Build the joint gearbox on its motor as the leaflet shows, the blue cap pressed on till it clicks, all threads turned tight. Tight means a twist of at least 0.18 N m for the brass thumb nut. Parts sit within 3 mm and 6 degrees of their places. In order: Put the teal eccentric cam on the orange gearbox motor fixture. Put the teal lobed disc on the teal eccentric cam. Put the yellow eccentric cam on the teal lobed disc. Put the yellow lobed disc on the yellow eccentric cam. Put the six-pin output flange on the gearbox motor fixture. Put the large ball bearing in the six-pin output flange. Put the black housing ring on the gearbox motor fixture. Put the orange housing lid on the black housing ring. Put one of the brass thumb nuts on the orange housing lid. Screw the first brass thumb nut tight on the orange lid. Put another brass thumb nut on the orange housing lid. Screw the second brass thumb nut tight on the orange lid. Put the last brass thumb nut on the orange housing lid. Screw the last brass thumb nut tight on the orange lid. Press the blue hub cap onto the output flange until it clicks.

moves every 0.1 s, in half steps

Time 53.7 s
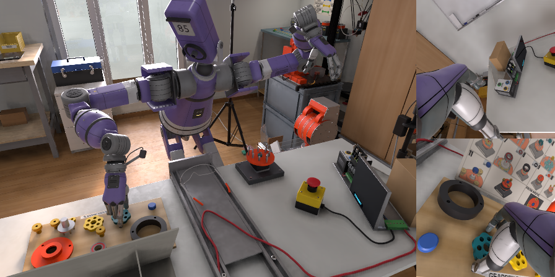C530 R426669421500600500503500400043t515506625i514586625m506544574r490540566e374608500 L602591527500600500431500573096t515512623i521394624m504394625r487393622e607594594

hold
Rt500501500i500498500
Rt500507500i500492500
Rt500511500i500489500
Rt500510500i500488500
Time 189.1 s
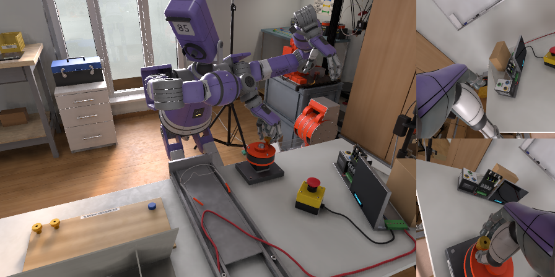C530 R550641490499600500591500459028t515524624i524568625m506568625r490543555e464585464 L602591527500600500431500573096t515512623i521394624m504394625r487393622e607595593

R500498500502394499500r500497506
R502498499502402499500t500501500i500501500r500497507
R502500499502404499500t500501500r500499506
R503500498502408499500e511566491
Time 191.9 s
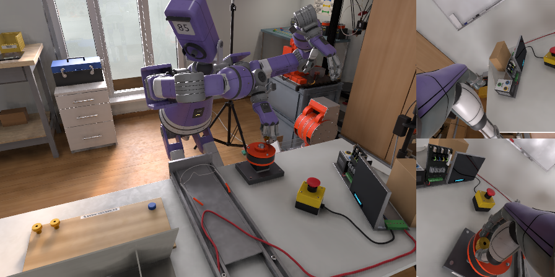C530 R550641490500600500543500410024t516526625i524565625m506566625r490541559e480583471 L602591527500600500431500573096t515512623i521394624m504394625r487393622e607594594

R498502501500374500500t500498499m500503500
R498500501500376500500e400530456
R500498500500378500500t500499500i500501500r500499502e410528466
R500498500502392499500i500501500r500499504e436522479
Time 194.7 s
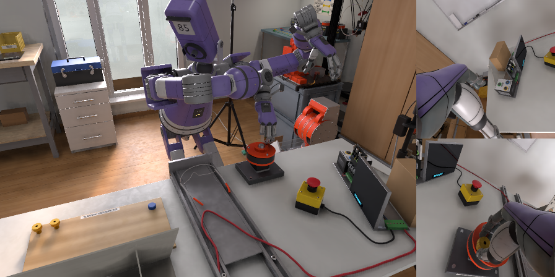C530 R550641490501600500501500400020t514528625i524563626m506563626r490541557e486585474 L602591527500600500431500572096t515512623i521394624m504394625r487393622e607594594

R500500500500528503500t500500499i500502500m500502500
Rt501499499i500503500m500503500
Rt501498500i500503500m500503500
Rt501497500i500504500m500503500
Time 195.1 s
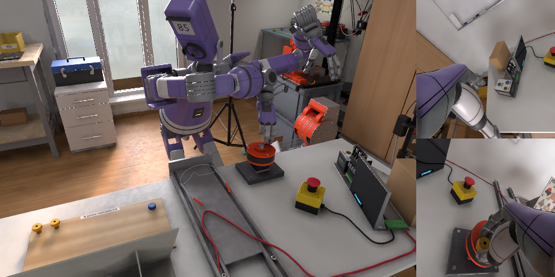C530 R550641490500600500494500400026t514526624i524567626m506566626r490541558e489584476 L602591527500600500431500573096t515512623i521394624m504394625r487393622e607594594

hold
R500500500500484500500t500499500m500502500r500499503
R500500500500440500500r500499505
R499500498500398500500r500499506e425498455
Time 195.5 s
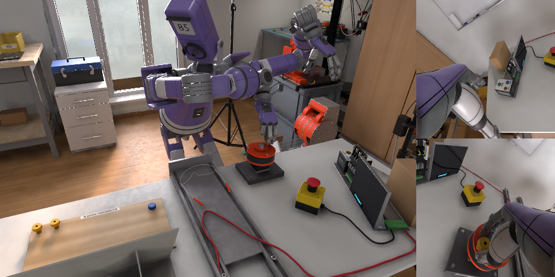C530 R550641490500600500521500402030t515524624i524569626m506569626r490540562e485584474 L602591527500600500431500572096t515512623i521394624m504394625r487393622e607594594

R497500500500378500500
R498500501500376500500r500500503e396520447
R498500501502376499500
R498500501502380499500e413524469
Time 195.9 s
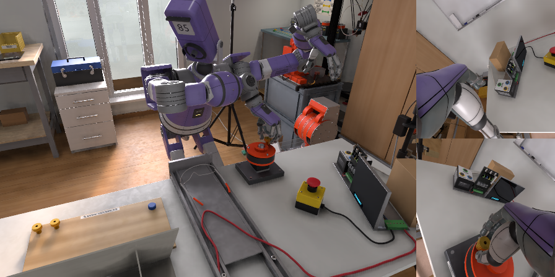C530 R550641490499600500588501453030t515524624i524569626m506569626r490540566e466587464 L602591527500600500431500573096t515512623i521394624m504394625r487393622e607594594

R499500498502388499500
R500498497502398499500
R502500499502402499500
R502498499502404499500
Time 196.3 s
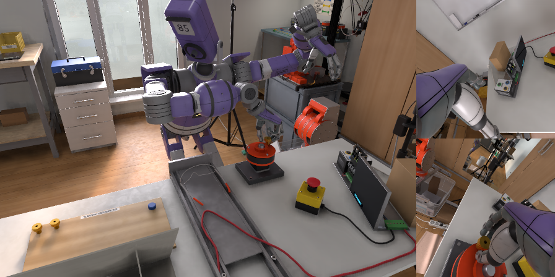C530 R550641490500600499597501524030t515524624i524569626m506569626r490540566e456594460 L602591527500600500431500573096t515512623i521394624m504394625r487393622e607595593

R502498499502402499500e533568500
R502500499502394499500
R500502500501390502500t500502500i500498500m500497500
R501500502500404500500t500505500i500494500m500494500
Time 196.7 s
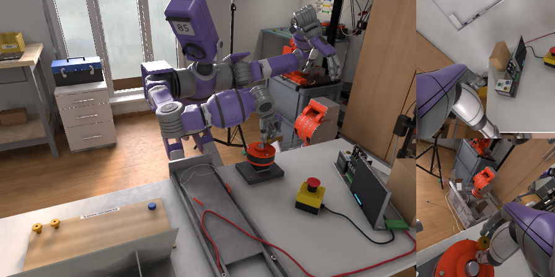C530 R550641490500600500555500583028t515525624i524568626m506567626r490540566e466606461 L602591526500600500431500572096t515512623i521394624m504394625r487393622e607594594

R501500502500440500500t500505500
R500502500500508500500t500505500i500494500m500494500
R499502498498576501500t500501499i500499499m500498499e438482479
R499500498498606501500t501507498i500497499m500497498r500500499e419456477
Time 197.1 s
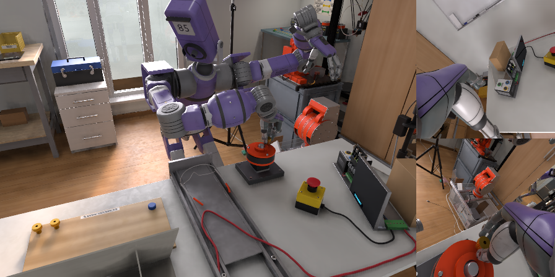C530 R550641490500600499569501572021t514528624i524564626m506564626r490540566e467606461 L602591527500600500431500573096t515512623i521394624m504394625r487393622e607595593

R497498500500608500500t502511497i499495498m500495497r500500497
R500498500502604499500t502512497i499493498m500493497e451434495
R500500500500600497500r500500497
R498498501499598498500r500500497e499470506
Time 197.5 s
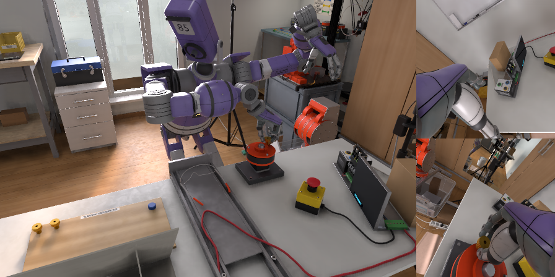C530 R550641490499600500600501508019t515530624i524564625m506563625r490540562e456594460 L602591527500600500431500573096t515512623i521394624m504394625r487393622e607594594

R498498501499600498500t502512497
R501500502502604499500t502511497i498493498m500493497r500500497
R501498502500612500500e571462526
R500498500500620500500r500501497
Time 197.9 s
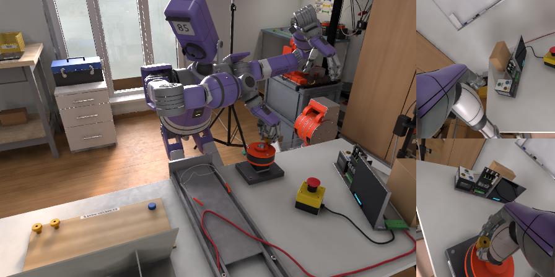C530 R550641490500600501578501437019t515530624i524564625m506563625r490540559e465589463 L602591527500600500431500572096t515512623i521394624m504394625r487393622e607594594

R502500499497624500500e602472547
R502498499497628500500
R500498500498610501500t501507498i500497499m500497499e587484554
R500498500498576501500t500502500i500501500m500501500r500499501e556476543
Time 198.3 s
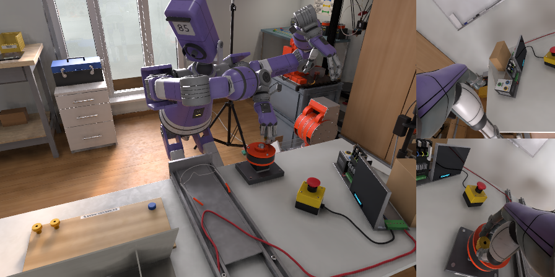C530 R550641490501600501507501400020t514528624i524563625m506563625r490541557e484586472 L602591527500600500431500572096t515512623i521394624m504394625r487393622e607595593

R500498500498522501500t501500500i500502500m500501500e517470522
R500498500498450501500t501499500i500503500m500502500
R500500500501398502500t501499500i500503500m500502500
R499500498501378502500t500498500i500503500m500503500
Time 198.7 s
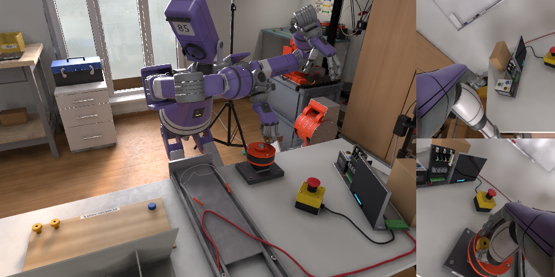C530 R550641490500600500545500411025t515526624i524566625m506565625r490540558e480582471 L602591527500600500431500573096t515512623i521394624m504394625r487393622e607595593

R497502500500374500500
R498500501500376500500
R498500501502382499500i500501500m500502500r500500503e417538468
R500500500502390499500r500500505
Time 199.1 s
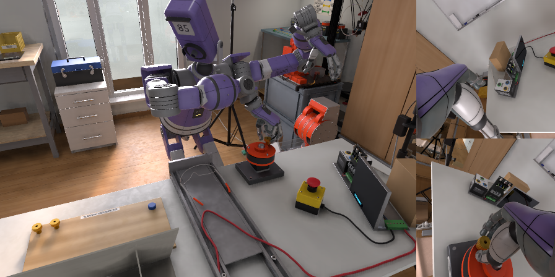C530 R550641490499600499597501475028t515525624i524568625m506568625r490540560e461590462 L602591527500600500431500573096t515512623i521394624m504394625r487393622e607595593

R502498499502398499500r500500505
R502500499502400499500r500500504
R502500499502404499500r500500503e506544495
R502500499503402500500
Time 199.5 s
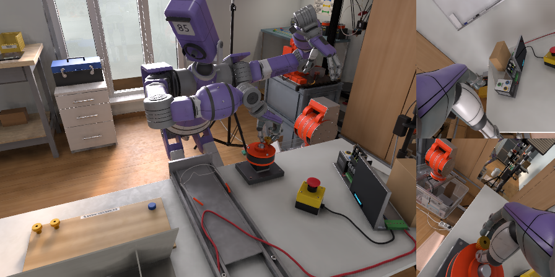C530 R550641490500600499590501543029t515525624i524568625m506569625r490540565e457598460 L602591527500600500431500572096t515512623i521394624m504394625r487393622e607595593

R502500499501392502500e559542510
R501500502500388500500t500503500i500498500m500497500
R501500502502412499500t500505500i500492500m500495500
R500500503502452499500i500496500m500495500
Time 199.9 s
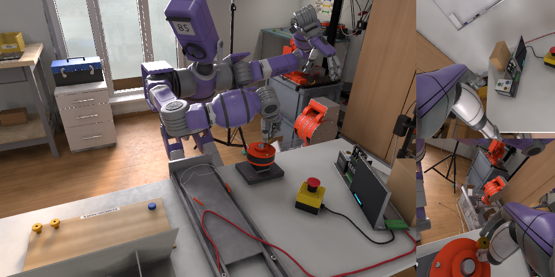C530 R550641490501600501544499590022t515528624i524564625m506565625r490540566e470605463 L602591527500600500431500572096t515512623i521394624m504394625r487393622e607594594

R500502500498522501500t500505500i500495500m500495500e481490495
R499502498498584501500t500499500i500501500m500495500
R499500498500608500500t501504499i500498500m500499500e421452480
R498500501502606499500t502509498i499495499m500497498r500501498
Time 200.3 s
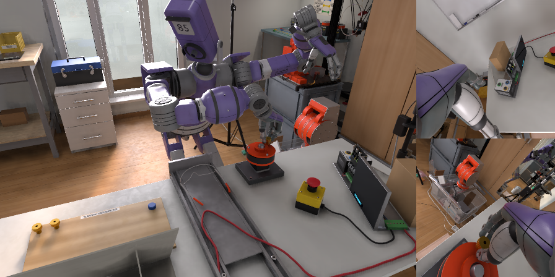C530 R550641490500600499584501555021t514528625i524564626m507564626r490540566e461600460 L602591527500600500431500572096t515512623i521394624m504394625r487393622e607594594

R500500500502596499500t502514496i499493498m499494497r500500497e461426502
R500500500502594499500
R498500501500592500500t502514496i499493498m500493497r500500497e500450510
R498500501500598500500i498492498r500500497e522504503
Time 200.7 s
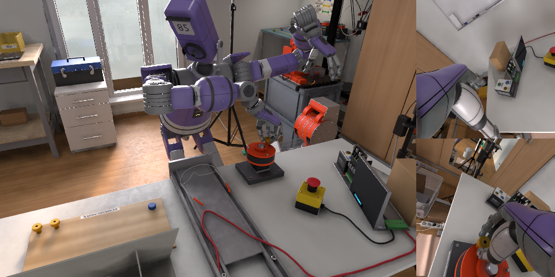C530 R550641490499600500600501492018t514530624i525564625m506564625r490540562e456587461 L602591527500600500431500573096t515512623i521394624m504394625r487393622e607594594

R500500500500610500500t502512497e551518506
R500500500499620498500r500500497
R501500502499622498500
R501500502498626501500e602462550
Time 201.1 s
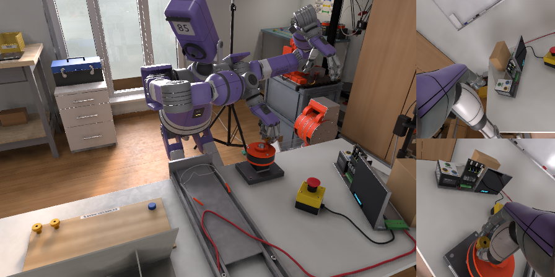C530 R550641490501600501560500420019t514530624i524563626m507563625r490540559e470588465 L602591527500600500431500572096t515512623i521394624m504394625r487393622e607594593

R502500499498626501500r500501498
R500498500498608501500t501507498i499497499m500497499r500500499e587486554
R500498500498576501500t500501500i500501500m500501500r500500501
R500500500500516503500t501500500i500502500m500501500
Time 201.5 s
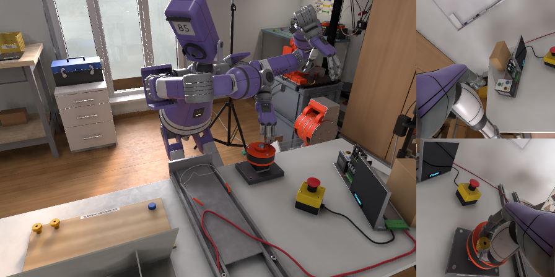C530 R550641490501600500500500400021t512528625i524563625m507564625r490541558e487584475 L602591527500600500431500572096t515512623i521394624m504394625r487393622e607594593

R500500500500444503500t502499500i500502500m500502500
R497500500501394502500t502499500i500503500m500502500e418496452
R497500500500378500500t501498500i500503500m500503500
R498500501500376500500t500497500i500504500m500503500
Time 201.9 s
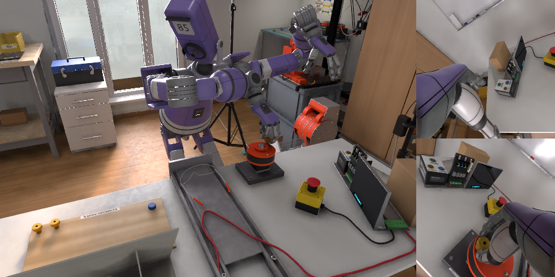C530 R550641490500600500566500424026t514526625i524567626m507567625r490541559e474584467 L602591527500600500431500573096t515512623i521394624m504394625r487393622e607594594

R498502501500376500500e401536457
R499500498500382500500t500499500i500502500r500499503e418522472
R499500498502392499500r500499505
R502498499502400499500t501501500r500500505
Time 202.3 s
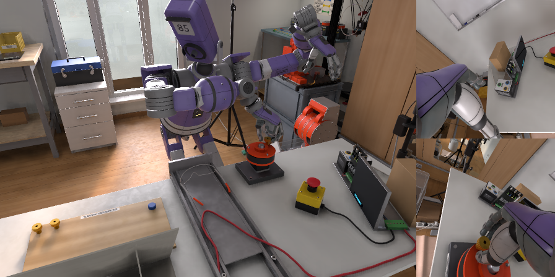C530 R550641490500600499600500494030t514524625i524569626m507568625r490540563e458590461 L602591527500600500431500573096t515512623i521394624m504394625r487393622e607594593

R500500500503404500500r500500504
R502498499503404500500
R502500499503404500500e533570500
R500502500500396500500
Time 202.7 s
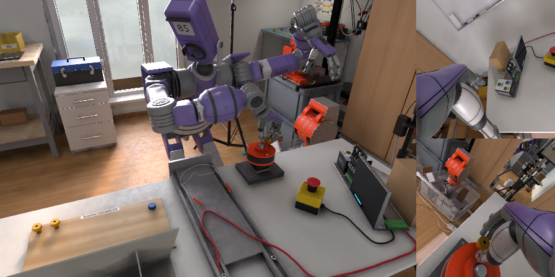C530 R550641490500600500581500559029t515525625i524569626m507568625r490540565e459601460 L602591527500600500431500572096t515512623i521394624m504394625r487393622e607595593

R501502502500392500500t500504500i500497500m500497500
R501498502502410499500t500506500i500495500m500495500
R501498502501440502500i500494500
R500500500498472501500t500501500i500494500m500495500
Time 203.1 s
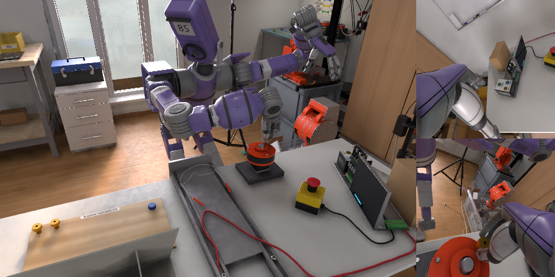C530 R550641490500600501537499593021t515528625i524564626m507565626r490540565e472608463 L602591527500600500431500572096t515512623i521394624m504394625r487393622e607595593

Rt500502500i500496500m500499500
Rt500507498i499498499m499498499r500501500
Rt500513496i499497498m499496498r500501498
Rt500516495i499495498m500494497r500500497
Rt500514496i499494498r500500497
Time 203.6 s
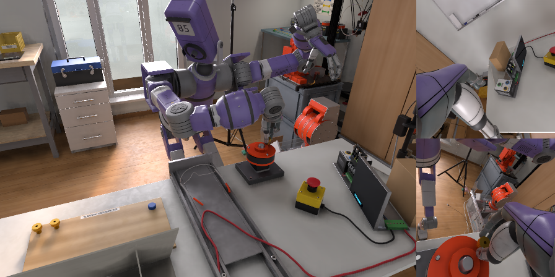C530 R550641490500600500536500593019t516530624i524564625m506564625r490540564e473608464 L602591526500600500431500573096t515512623i521394624m504394625r487393622e607595593

Rr500500497
R500500500500528500500r500500497
R500500500500576500500r500500497e437486478
R500500500500604500500
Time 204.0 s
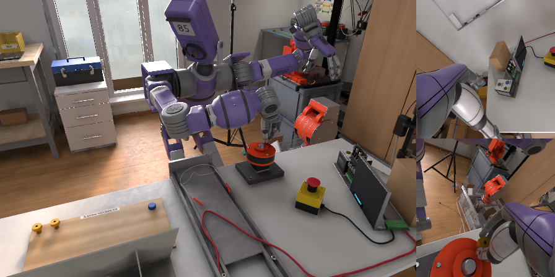C530 R550641490499600499557501582019t515530624i524563625m507564625r490540560e468607462 L602591527500600500431500573096t515512623i521394624m504394625r487393622e607595593

R500500500502610499500m499494498r500501497e427444483
R500500500502602499500
R500500500500600497500
R500500500502596499500r500501499e495470504
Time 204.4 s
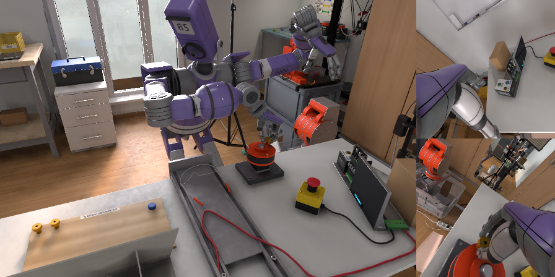C530 R550641490500600500598500522019t515530624i524563625m506564625r490541557e456595460 L602591527500600500431500573096t515512623i521394624m504394625r487393622e607594594

R502500499500600500500
R502500499500606500500
R502500499500612500500r499501499
R502500499500618500500
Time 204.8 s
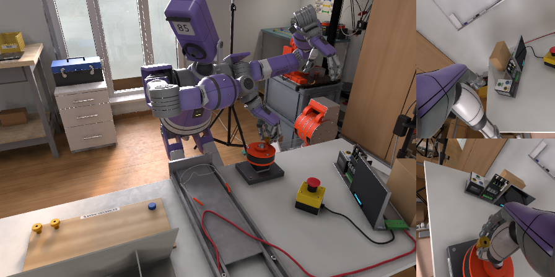C530 R550641490499600500587501451019t515530624i524564625m506564625r490542556e464589462 L602591527500600500431500572096t515512623i521394624m504394625r487393622e607594593

R500500497500624500500e600474544
R500500497499626498500
R499500498497620500500t500509498i499496499m500496499e596488555
R499500498498588501500t500503500i500499500m500499500e565482545
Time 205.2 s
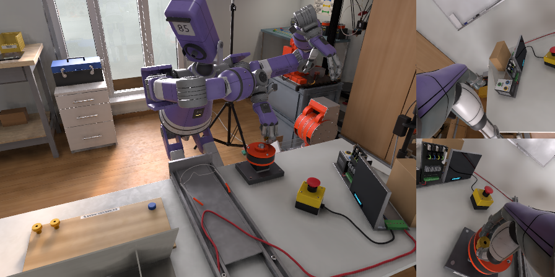C530 R550641490501600500518500402019t515529624i524563625m506564625r489543556e484586472 L602591527500600500431500573096t515512623i521394624m504394625r487393622e607595593

R499500498498542501500t500500499i500501500m500501500e529474528
R499500498500470500500t500499500i500502500m500502500
R500500500500408500500i500503500m500503500
R497502500501378502500t500499500i500503500m500503500
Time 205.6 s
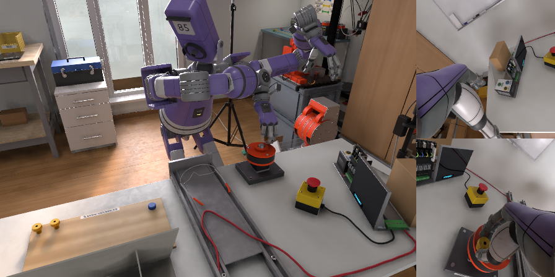C530 R550641490500600500528500404024t515527625i524565625m506566625r489543556e481583472 L602591527500600500431500573096t515512623i521394624m504394625r487393622e607594594

R497500500500372500500t500498500i500503500m500503500
R500500500502376499500t500498499
R501500502502376499500r500499503e409536464
R500498500502386499500t500499500r500499505
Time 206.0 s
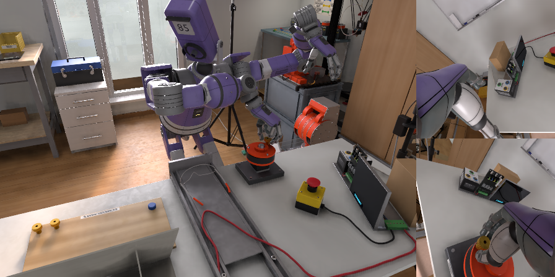C530 R550642490498600500592502461028t515525624i524568625m506569625r489543556e462589462 L602591527500600500431500573096t515512623i521394624m504394625r487393622e607595594

R500496500500396497500r501499505
R500498500502402496500r501499506
R500500500502404499500i500501500
R502500499502402499500r500499504e523540500
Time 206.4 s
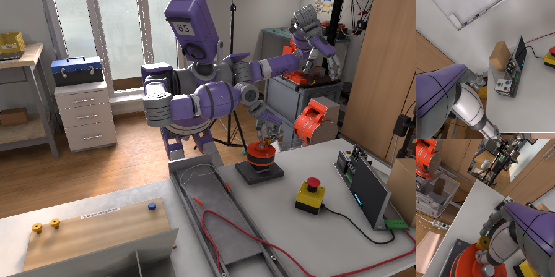C530 R550641490499600499595501530029t515524624i524568625m506569625r490541564e457597460 L602591527500600500431500573096t515512623i521394624m504394625r487393622e607595593

R503500500502394499500
R503500500502390499500t500501500i500499500m500499500
R501500502502404499500t500505500i500494500m500495500
R501500502500434500500t500505500i500490500e555508518
